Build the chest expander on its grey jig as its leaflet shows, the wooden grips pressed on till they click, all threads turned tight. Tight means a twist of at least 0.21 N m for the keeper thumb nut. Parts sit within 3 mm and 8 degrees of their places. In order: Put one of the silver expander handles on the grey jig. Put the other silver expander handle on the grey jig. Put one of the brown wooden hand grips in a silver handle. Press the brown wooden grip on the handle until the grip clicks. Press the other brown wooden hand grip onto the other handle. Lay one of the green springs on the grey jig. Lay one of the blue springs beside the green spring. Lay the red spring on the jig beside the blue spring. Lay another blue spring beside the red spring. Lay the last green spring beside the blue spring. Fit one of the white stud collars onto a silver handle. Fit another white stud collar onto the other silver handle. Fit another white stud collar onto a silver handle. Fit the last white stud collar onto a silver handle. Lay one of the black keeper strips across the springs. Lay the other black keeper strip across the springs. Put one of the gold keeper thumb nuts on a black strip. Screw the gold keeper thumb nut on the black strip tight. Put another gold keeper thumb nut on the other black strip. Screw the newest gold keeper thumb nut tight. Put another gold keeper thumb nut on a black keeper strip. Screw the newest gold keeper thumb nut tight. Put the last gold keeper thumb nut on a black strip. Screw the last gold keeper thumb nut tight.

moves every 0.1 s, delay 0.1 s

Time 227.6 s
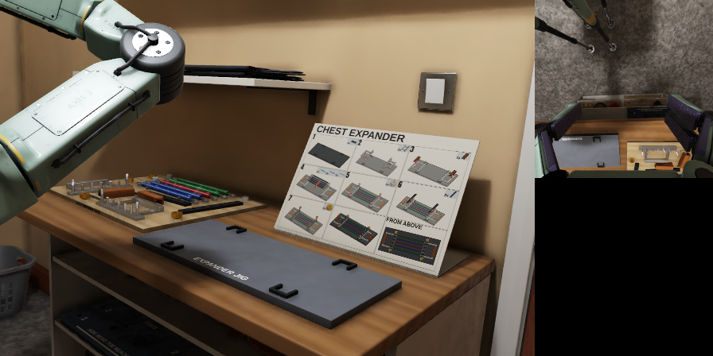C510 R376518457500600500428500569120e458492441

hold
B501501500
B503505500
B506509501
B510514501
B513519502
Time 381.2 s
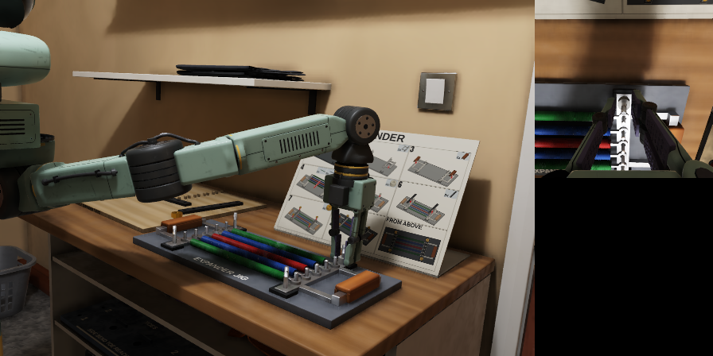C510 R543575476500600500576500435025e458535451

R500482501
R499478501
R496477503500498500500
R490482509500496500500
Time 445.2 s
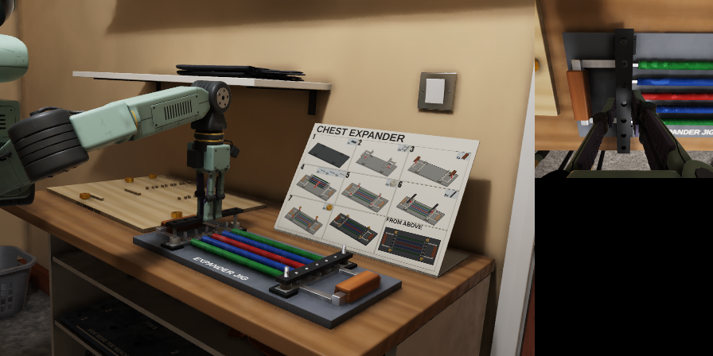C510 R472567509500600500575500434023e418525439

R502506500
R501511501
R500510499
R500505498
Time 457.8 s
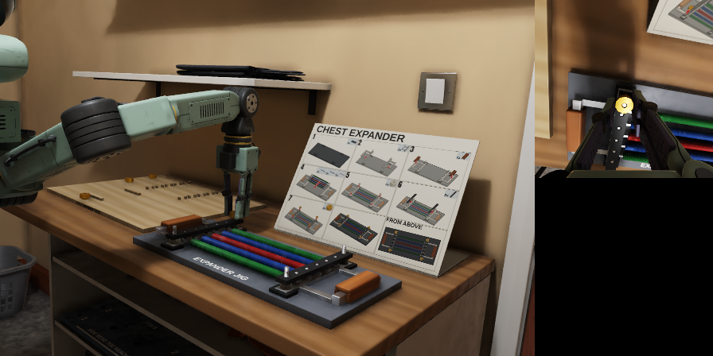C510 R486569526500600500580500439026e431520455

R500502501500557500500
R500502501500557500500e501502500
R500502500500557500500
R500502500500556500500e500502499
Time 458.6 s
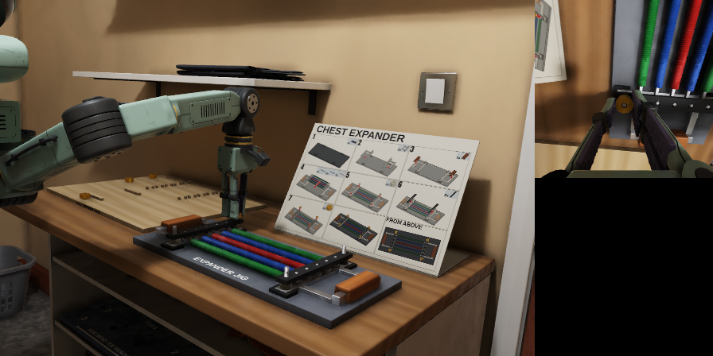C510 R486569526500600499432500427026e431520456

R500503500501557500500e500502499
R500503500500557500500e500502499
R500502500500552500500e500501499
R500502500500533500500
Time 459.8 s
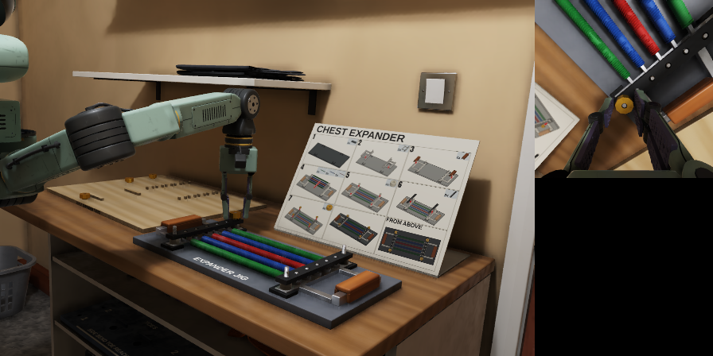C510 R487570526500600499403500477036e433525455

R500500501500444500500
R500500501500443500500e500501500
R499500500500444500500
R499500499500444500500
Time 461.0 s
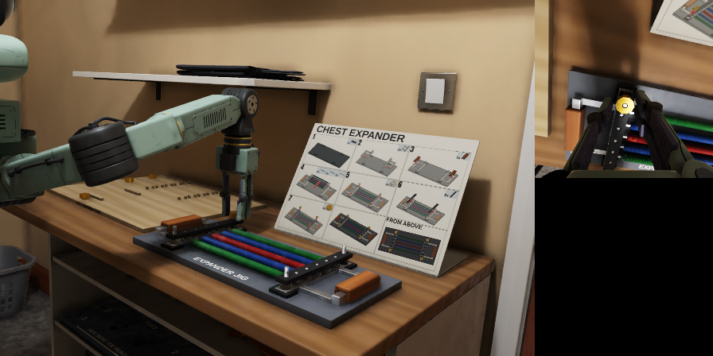C510 R486570526500600500592500460036e434530454

R500499499500444500500e500498501
R500500500500445501500e499496501
R501500500500445500500
R501500500500445500500e500498501
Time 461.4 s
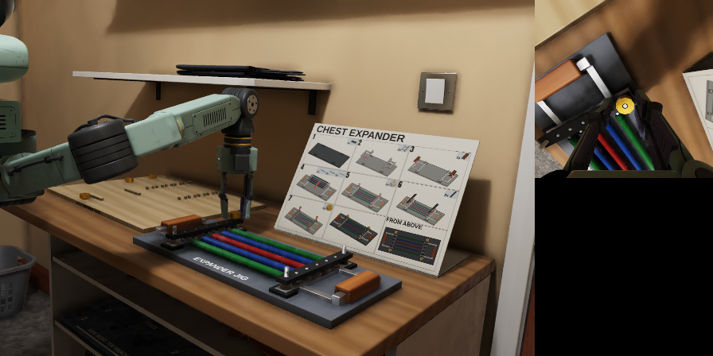C510 R486569525500600500591500542036e434528454

R500500499500445500500
R500499499500445500500e502505500
R501500500500443500500e500497501
R501500501500444500500
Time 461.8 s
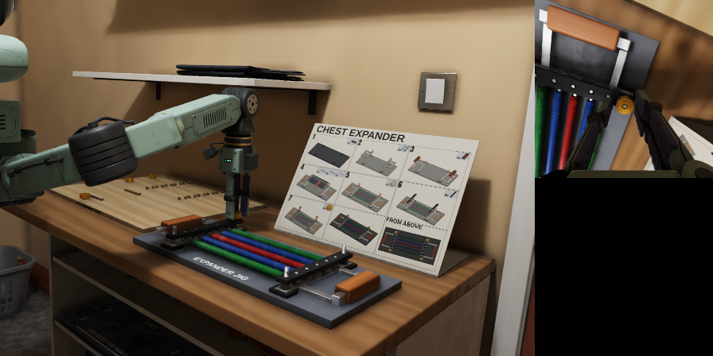C510 R486569525500600500531500595036e434530454

R500500500500445500500e502504501
R500501500500445500500
R500500500499452500480
R500500501500491500500
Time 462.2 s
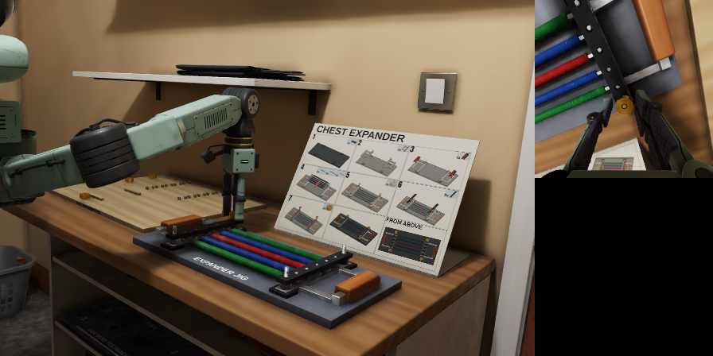C510 R486569525500600500449500586036e435531455

R500500500500533500500
R500500499500552500500
R499500500500556500500
R499500500500556500500
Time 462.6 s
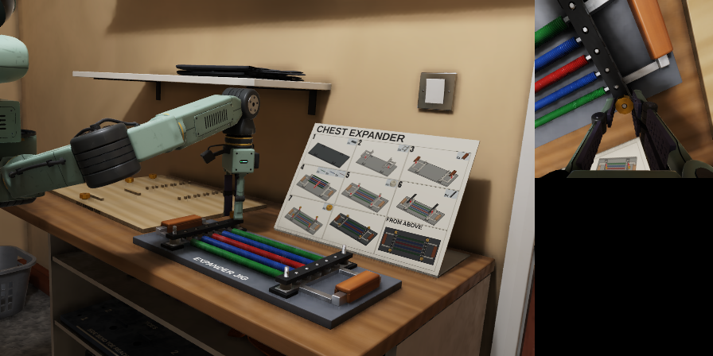C510 R486570525500600500473500596026e435530455

R499500500500557500500
R499500500500556500500e493482501
R499500500500556500500
R499500501500556500500
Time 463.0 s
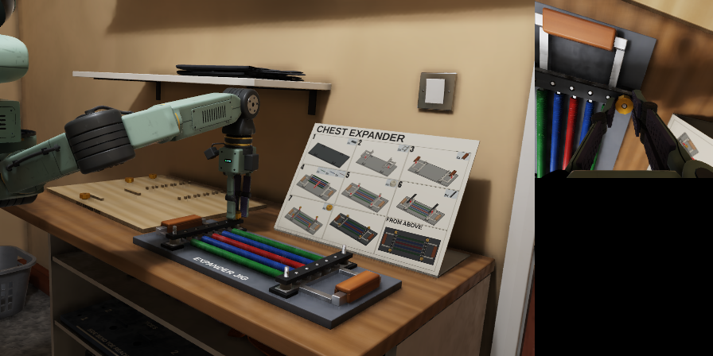C510 R486570525500600500554500584026e432523455

R499500501500556500500e499497501
R499500501500555500500
R499500501500556500500e502504500
R499500500500556500500
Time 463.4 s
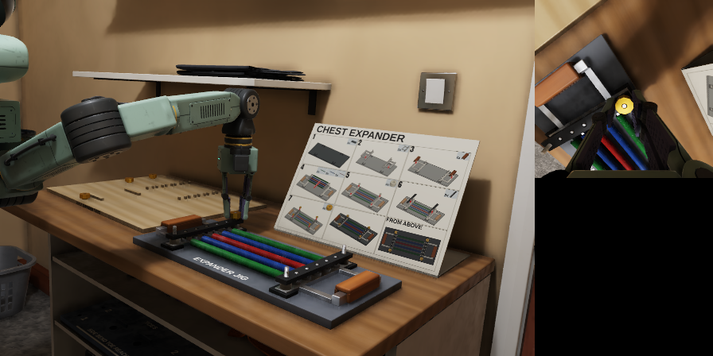C510 R486570526500600500599500517026e431519455

R500500500500556500500e502505499
R500500500500555500500e502503500
R500500501500556500500e501503500
R500500500500556500500e501502500
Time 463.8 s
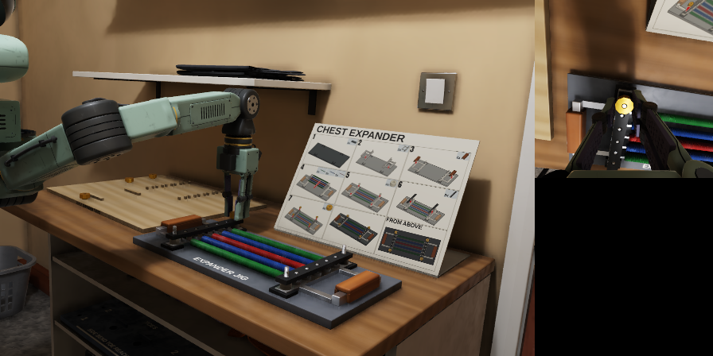C510 R486570526500600500578500438026e431521455

R500500500500556500500e500498501
R500500500500555500500e501501500
R500500500500555500500
R500500500499556500500e501502500
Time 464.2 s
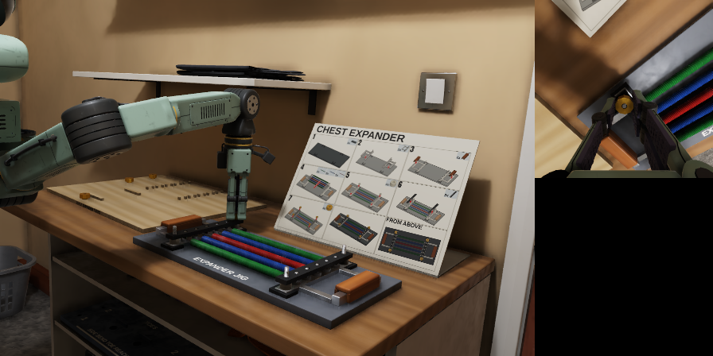C510 R486570526500600500507500400026e431521455

R500500500499556500500e501502500
R500500500500556500500e499497501
R500500500500556500500e500499501
R500500500500556500500e499497501
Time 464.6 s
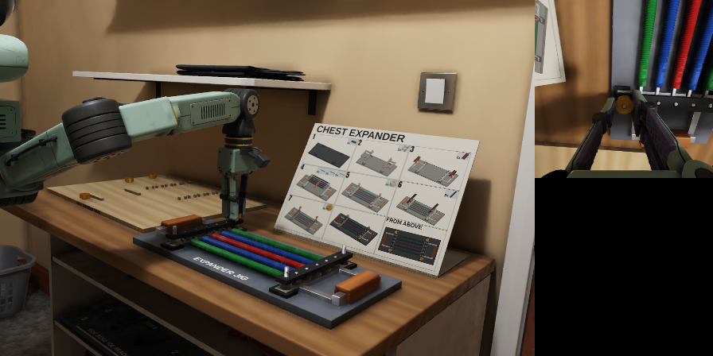C510 R486570526500600500430500428026e431520455

R499500500500555500500e501502500
R499500500500555500500e500500500
R499500500500552500500e500499500
R499500500500532500500
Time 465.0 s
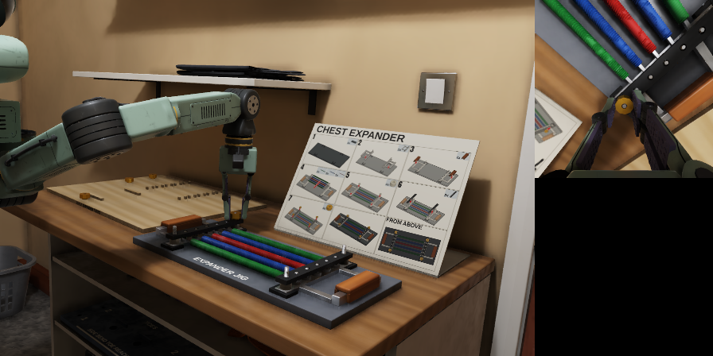C510 R487570526500600500400500505026e431520455

R499500500500512500500
hold
hold
R499500500500476500510
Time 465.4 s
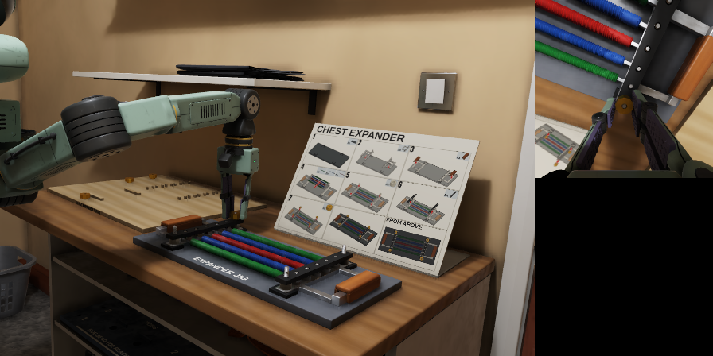C510 R487570526500600500406500533026e431520455

R499500500500453500500e506516498
R499500501500444500500
R500500501500444500500
R500500500500445500500
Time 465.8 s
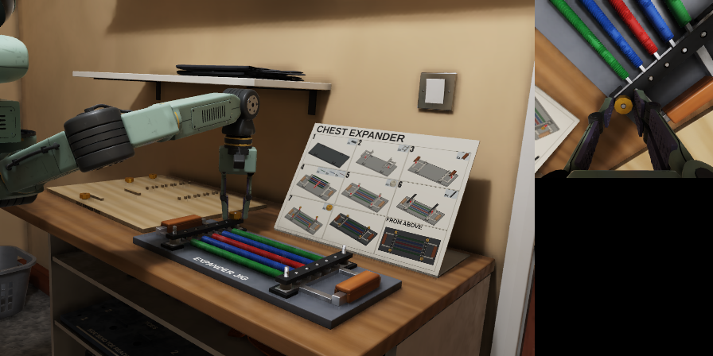C510 R486570526500600500402500479036e433525455

R500500500500444500500
R500500500500444500500e501502500
R500500501500444500500
R500500500500444500500
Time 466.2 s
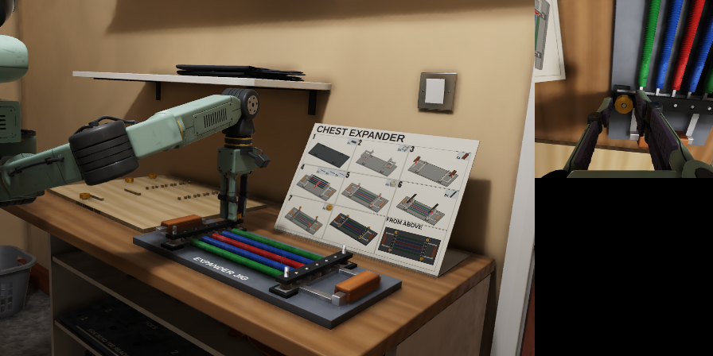C510 R486570526500600500450500413036e434529455

R500500500500445500500e499498500
R500500500500444500500
R499499500500444500500e500499500
R500501500500443500500e498496499
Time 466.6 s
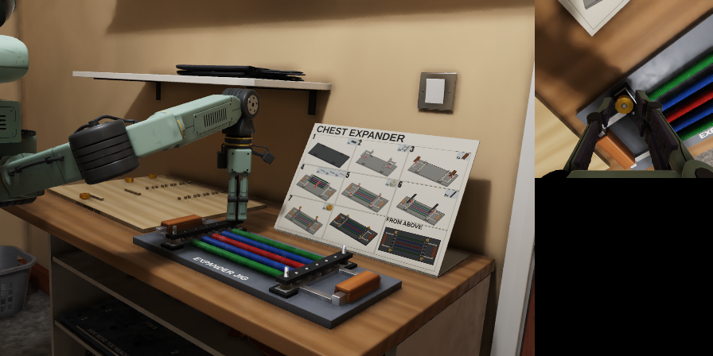C510 R486570526500600500530500405036e434529455

R500500499500444500500
R499500500500444500500e501504500
R500500500500443500500e499497500
R500500500500445500500
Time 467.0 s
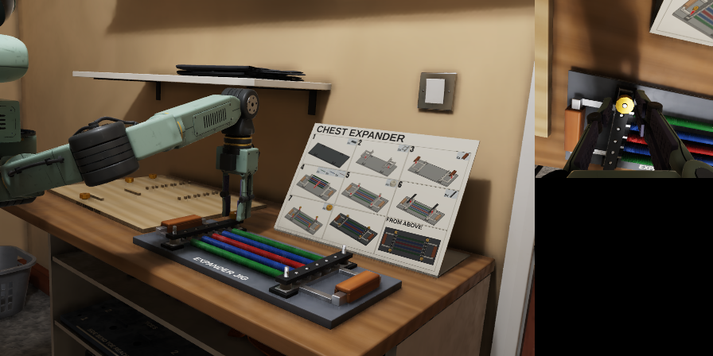C510 R486570526500600500592500460036e434530454

R500499499500445500500e500499500
R500501500500444501500e499497501
R500500500500444500500
R500500500500444500500e500500500
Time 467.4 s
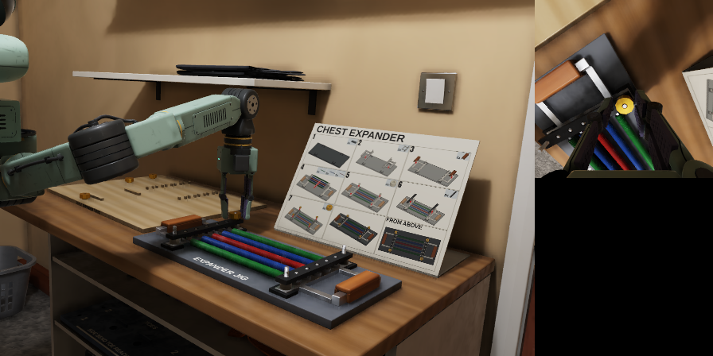C510 R486570526500600500591500541036e434528454

R501500499500444500500e499497500
R500500499500445500500
R500500500500444500500e500498501
R501500500500445500500e500495502
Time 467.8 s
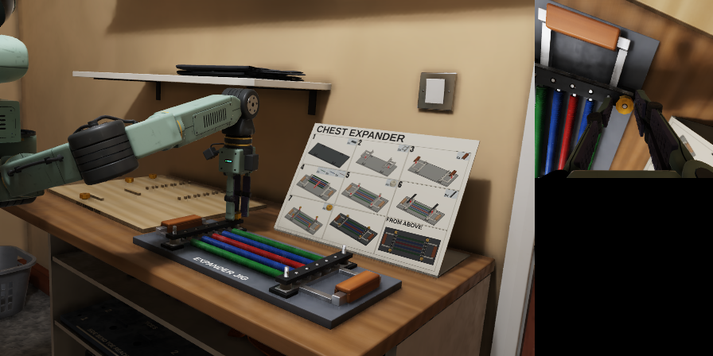C510 R486570525500600500530500595036e434530454

R501499500500444500500
R500500501500443500500
R500501500500451500480
R500500500500490500500
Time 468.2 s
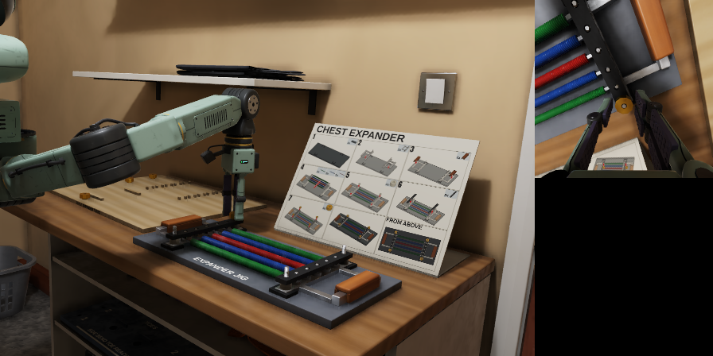C510 R486570526500600500451500587036e435531455

R500500499499532500500
R500500499499552500500
R499500500500556500500
R499500500500557500500e494485500
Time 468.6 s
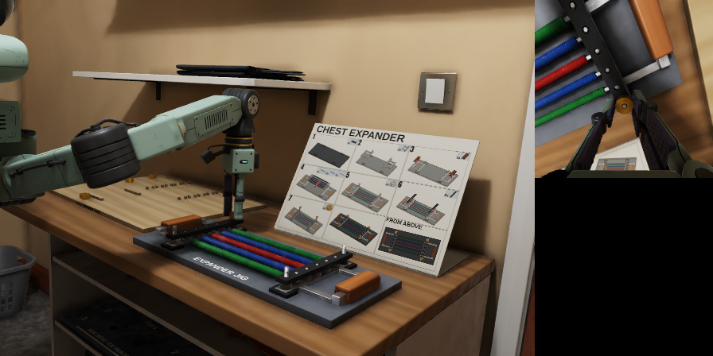C510 R486570525500600499473501596026e435530455

R499500500500556500500
R499500500500556500500
R499500500500557500500
R499500500500555500500
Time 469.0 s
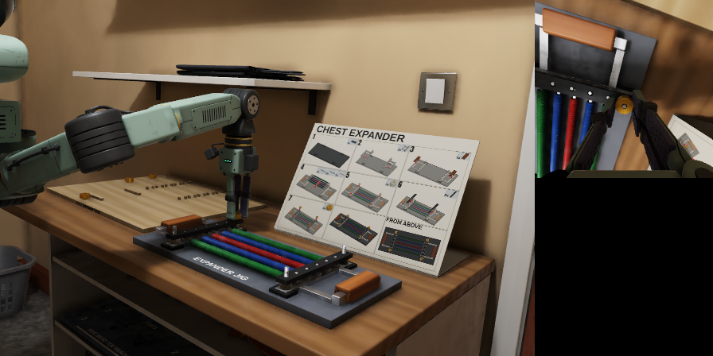C510 R486570526500600500554501584026e432524455

R499500500500556500500e498495500
R499500500500556500500
R499500500500555500500e501502500
R499500500499556500500
